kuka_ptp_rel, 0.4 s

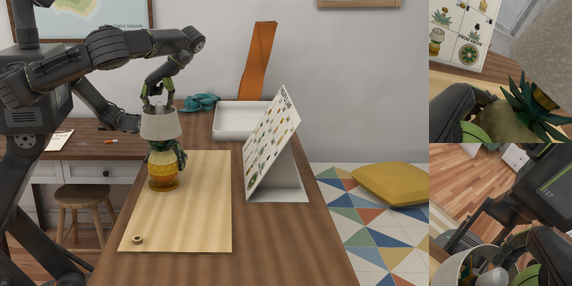R joints 114 26 -110 78 -36 108 55, 420 -113 279, 0 1 -100, -100 6 0, 35, tips 15 22 124, 24 72 125, 6 71 125, -10 40 66, -22 39 60. L joints 30 21 -56 101 54 -28 59, 423 -107 89, -24 -91 -34, -97 26 0, 96, tips 15 11 123, 22 -103 125, 4 -101 125, -13 -100 122, -28 -98 106. Torso joints 464. Base. Camera 458 -1341 650, 10 92 -38, 99 -11 -1

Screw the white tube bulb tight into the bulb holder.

R: PTP_REL {A1 7.76, A2 -7.95, A3 -6.78, A4 8.35, A5 -14.06, A6 3.52, A7 -43.17}
R: GRIP(35.1)
L: PTP_REL {A1 -0.01, A2 -0.11, A3 -0.04, A4 -0.13, A5 -0.08, A6 0.02, A7 -0.01}
L: GRIP(82.9)
